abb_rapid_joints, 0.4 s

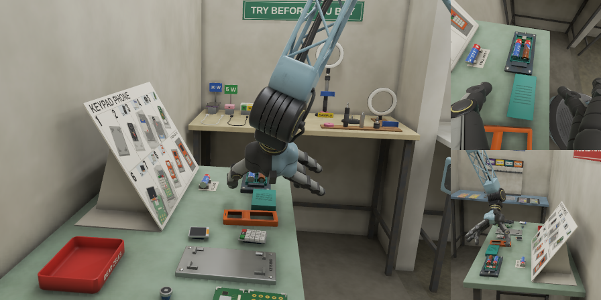R joints 25 33 19 123 112 -60 60, 533 -269 59, -19 -66 -73, -97 24 3, 134, tips 0 -81 176, 30 124 157, 0 76 178, -30 124 157. Torso joints 475. Camera 834 568 387, -22 -94 -27, -97 22 2
MoveAbsJ [25.4,32.8,19.1,123.4,112.0,-59.7,59.8], vmax, fine, tool0;
g_MoveTo 134.4;
Set_thumb [0.0,-81.3,176.1];
Set_index [30.3,124.2,157.1];
Set_middle [0.0,76.4,178.0];
Set_ring [-30.3,124.2,157.1];
Set_torso [474.9];

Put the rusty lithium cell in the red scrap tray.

MoveAbsJ [32.2,24.4,21.2,130.1,106.0,-47.9,40.0], vmax, fine, tool0;
g_MoveTo 107.6;
Set_thumb [0.0,-69.2,176.3];
Set_index [30.3,124.5,156.8];
Set_middle [0.0,59.3,178.0];
Set_ring [-30.3,124.5,156.8];
